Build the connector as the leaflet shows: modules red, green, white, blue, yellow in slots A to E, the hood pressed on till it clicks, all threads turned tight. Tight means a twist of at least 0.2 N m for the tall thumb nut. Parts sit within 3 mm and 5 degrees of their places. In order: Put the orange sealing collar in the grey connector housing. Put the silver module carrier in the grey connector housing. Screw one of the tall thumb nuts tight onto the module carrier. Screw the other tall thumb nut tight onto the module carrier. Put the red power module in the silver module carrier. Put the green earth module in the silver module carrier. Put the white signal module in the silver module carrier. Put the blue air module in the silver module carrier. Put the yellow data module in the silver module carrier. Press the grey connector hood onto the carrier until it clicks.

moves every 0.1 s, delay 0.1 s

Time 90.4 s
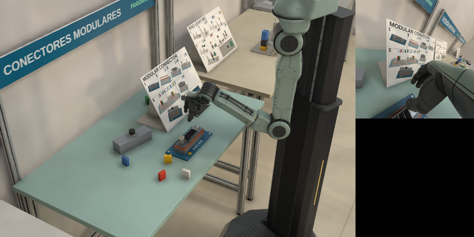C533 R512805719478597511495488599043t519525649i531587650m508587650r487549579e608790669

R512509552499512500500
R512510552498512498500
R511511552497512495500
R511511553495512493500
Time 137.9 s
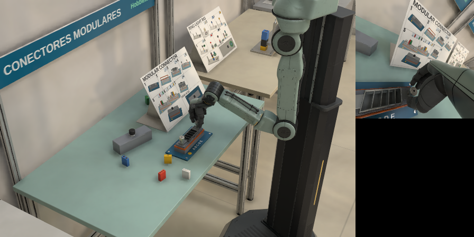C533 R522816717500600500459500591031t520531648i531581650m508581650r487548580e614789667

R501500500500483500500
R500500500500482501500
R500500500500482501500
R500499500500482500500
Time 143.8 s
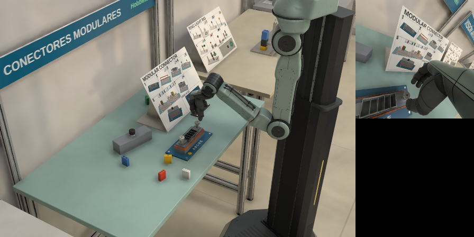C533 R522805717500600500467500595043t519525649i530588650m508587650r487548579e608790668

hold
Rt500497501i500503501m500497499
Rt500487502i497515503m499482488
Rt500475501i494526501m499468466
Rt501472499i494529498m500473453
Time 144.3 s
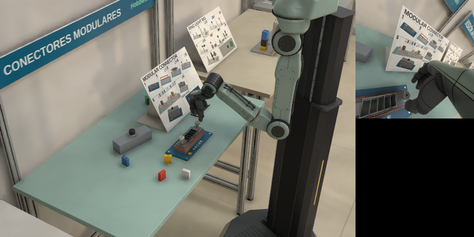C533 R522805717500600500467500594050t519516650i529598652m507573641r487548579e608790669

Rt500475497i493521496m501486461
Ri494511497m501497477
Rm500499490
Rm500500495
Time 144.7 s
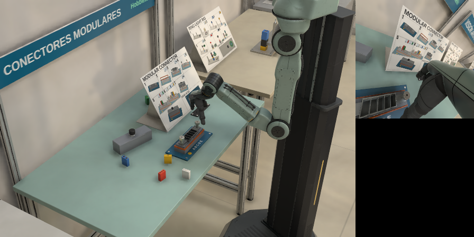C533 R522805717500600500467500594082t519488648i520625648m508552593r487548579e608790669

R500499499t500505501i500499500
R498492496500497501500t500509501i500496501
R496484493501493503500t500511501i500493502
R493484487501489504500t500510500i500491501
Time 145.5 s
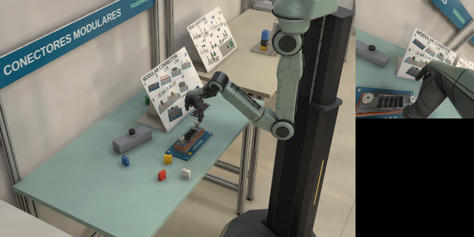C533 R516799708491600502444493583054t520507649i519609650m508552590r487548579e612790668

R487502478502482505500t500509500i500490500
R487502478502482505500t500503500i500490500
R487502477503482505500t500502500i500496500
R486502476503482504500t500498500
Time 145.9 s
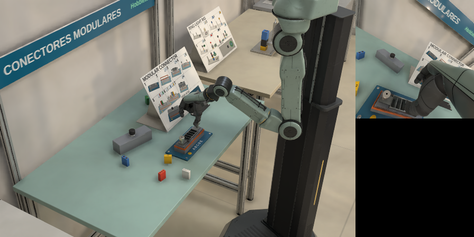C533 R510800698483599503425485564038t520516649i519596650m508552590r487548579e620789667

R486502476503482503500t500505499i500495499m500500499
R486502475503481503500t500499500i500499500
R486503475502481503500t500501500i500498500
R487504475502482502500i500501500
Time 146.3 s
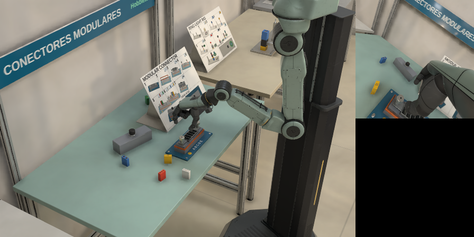C533 R504801687478598503411479540036t519518648i520594650m508552589r487548579e622788667

R487504474503482501500m500500501
R487504474504482501500
R487504474504482501500
R487505473504481501500
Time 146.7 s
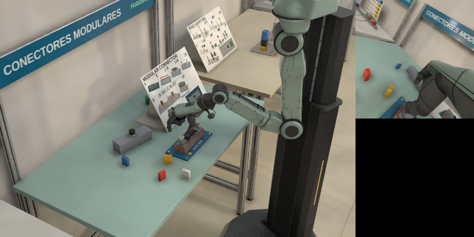C533 R498802676476597503404476513036t519518649i520594650m508552590r487548579e620789668

R488506473504481500500
R488507473504482499500
R488506473504482499500
R488506473504482499500
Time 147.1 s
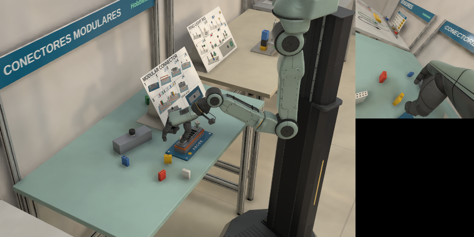C533 R493805664476597503404477484036t519518649i520594650m508552590r487548579e615789669

R488506474505482498500
R489507474505483497500
R489507474505483496500
R489506474506483496500
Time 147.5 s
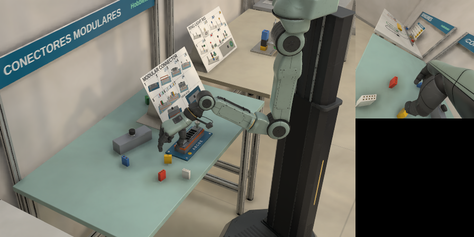C533 R488808652478598505411483457036t519518649i520594650m508552590r487548579e606790669

R489506475506483495500
R489507475505483495500
R489508476505484495500
R492510481504487495500
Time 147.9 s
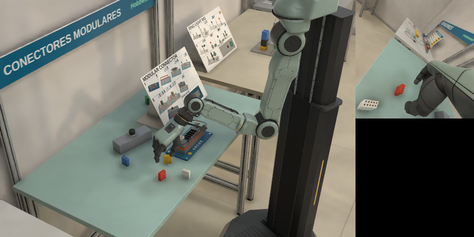C533 R483811641484598510425494434036t519518649i520594650m508552590r487548579e593789668

R494511487503491496500
R497508493501495498500
hold
hold
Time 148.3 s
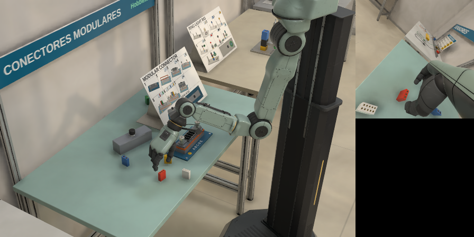C533 R481815636487598512433500426036t519518649i520594650m508552590r487548579e585788666

R500499500
hold
hold
R500500499
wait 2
R499508501500501500500t500501500i500499500
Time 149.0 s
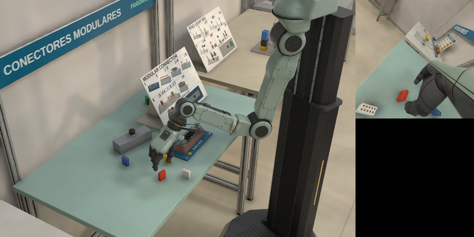C533 R481815636487598512433500426036t519518649i520594650m508552590r487548579e585788666

R499517502t500504500i500496500
R500520502500501500500t500505500i500495500
R500519501i500495500
R500516500t500504500i500495500
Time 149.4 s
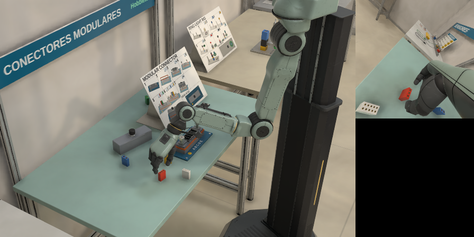C533 R481821637488599512432500427032t519521649i520591650m508552590r487548579e587788667

R500512500t500503500i500495500
R500506500t500504500i500495500
Rt500504500i500495500
Rt500504500i500495500
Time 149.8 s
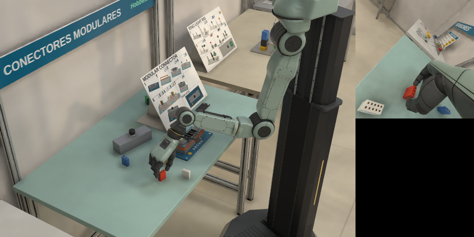C533 R481826637487599512432500427025t519525649i520586650m508552590r487548579e588788667

Rt500504500i500495500
Rt500504500i500495500
Rt500504500i501495500
Rt500501500i500498500
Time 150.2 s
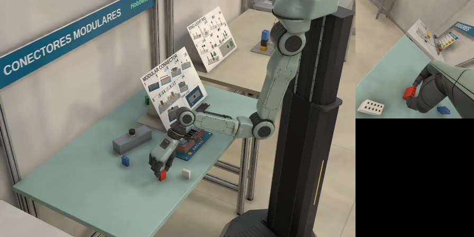C533 R481826637487598512432500427017t520530649i520580650m508552590r487548579e588788667

Rt500505499i500494499m500500498r500500499
Rt501509498i501491497m500499496r500500496
Rt501510498i502490497
R500498500t501512497i502489497m500500496r500500496
R501487501500501501500m500500496r500500497
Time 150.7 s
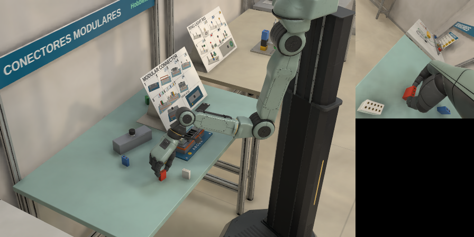C533 R481826637487598512432500427015t520530649i521579650m508551586r487548576e588788667

R503475504499503502500m500500496r500500497
R508469511496507503500m500500496r500501497
R512470518493511505500
R515478521492513507500t501511498m500500496r500501497
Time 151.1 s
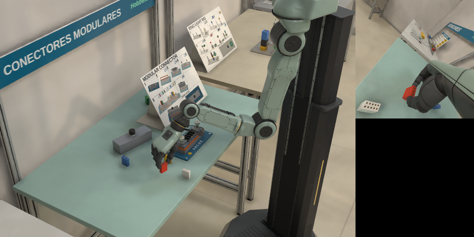C533 R483815640484598509426494433015t520531648i521579650m508552581r487549572e590789668

R515485522493514507500
R515489523493515505500m500501497r500501497
R516489524493516504500
R516488525494516503500
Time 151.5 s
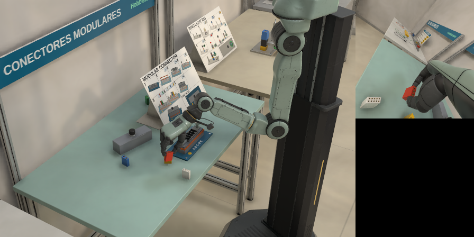C533 R489808650476597501415480452016t520531649i521579650m508552577r487550568e604790669

R516487525495517503500m500501499r500501499
R516487525495517502500
R516488525496517500500
R514488526497517498500
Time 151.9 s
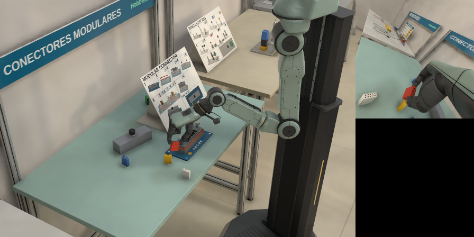C533 R496802661473596499406473477016t520531649i521579650m508554576r487551567e617789669

R513489526497518497500
R512490525498518496500
R512492525499517495500
R510493524500517495500
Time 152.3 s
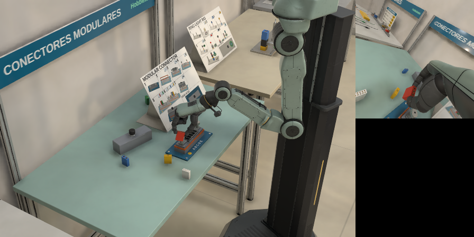C533 R502797672477597501403477504016t520531649i521579650m508554576r487551567e621789668

R508495523501517494500
R506498522502516492500
R503500521503516491500
R501503519504516490500
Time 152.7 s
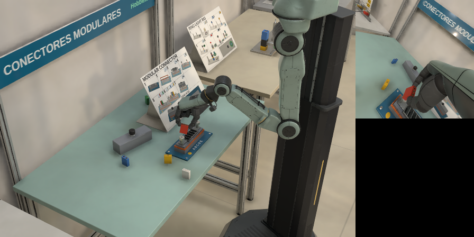C533 R506796682487599506405486528016t520531649i521579650m508554576r487551567e617789668

R500506518504515490500
R500513517505514490500
R499519515505513490500
R499522510504509493500
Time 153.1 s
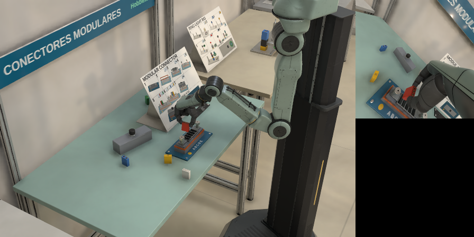C533 R507800691504599513412497548016t520531649i521579650m508554576r487551567e607790669

R499521506502504497500
R500514502501501499500
hold
hold
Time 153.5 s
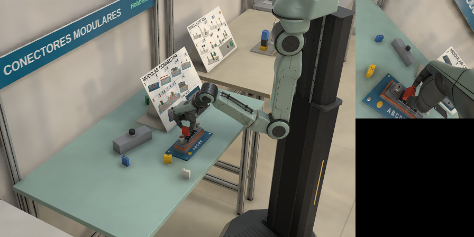C533 R507807693509598515416500554016t520531649i521579650m508554576r487551567e606790669

hold
R500500500
R501502500
R501504500501500500500
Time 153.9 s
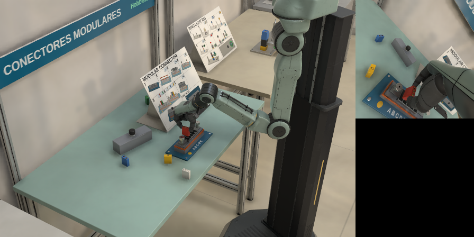C533 R507807693509598516415499553016t520531649i521579650m508554576r487551567e606790669

R500505500
R500505500
R500506500
R500506500
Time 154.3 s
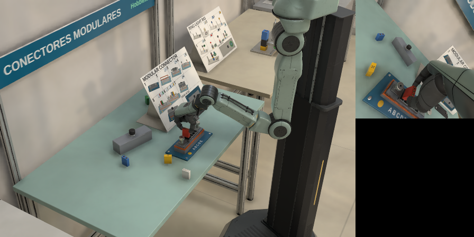C533 R507810693509598517415499553016t520531649i521579650m508554576r487551567e608790669

R500505500
R500505500
R500505500
R500505500
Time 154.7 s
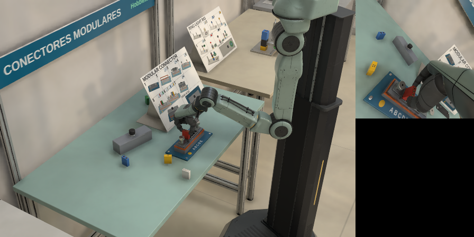C533 R507812693509598517416499553016t520531649i521579650m508554576r487551567e609790669

R500506500
R501506500
R501505500
R500505500
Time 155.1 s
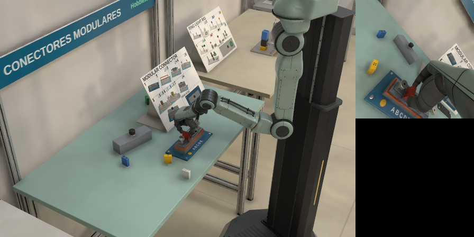C533 R508815693509598517415499553016t520531649i521579650m508554576r487551567e610790669

R500506500
R500505499
R500505499
R500505500
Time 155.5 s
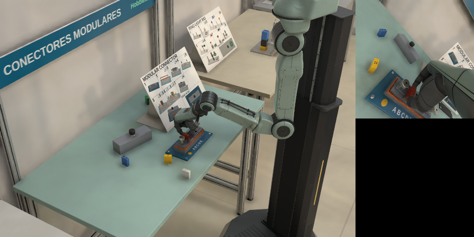C533 R507817693509598517416499554016t520531649i521579650m508554576r487551567e611790669

hold
hold
hold
Rt501506499i500494499
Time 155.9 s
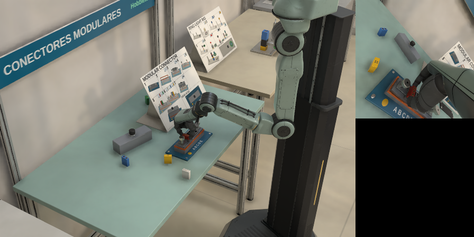C533 R507818693509598517416499554016t520531649i521579650m508554576r487551567e611790669

R500501500t500501500i500499500
Rt500499500i500501500
R500501500
Rt500499500
